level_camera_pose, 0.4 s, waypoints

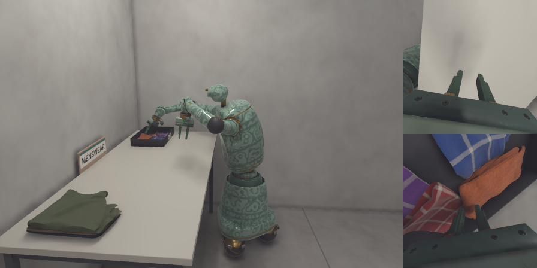R -445 604 2364, -52 83 -19, -32 -40 -86, 25. L -116 485 1789, -13 99 0, -99 -13 1, 32. Base. Camera 1436, 0 25 97, 100 0 0
R389651841448583481468460414025 L471621697487599500401487501032 B500500500

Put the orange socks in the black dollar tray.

R390644847451586487467468411029
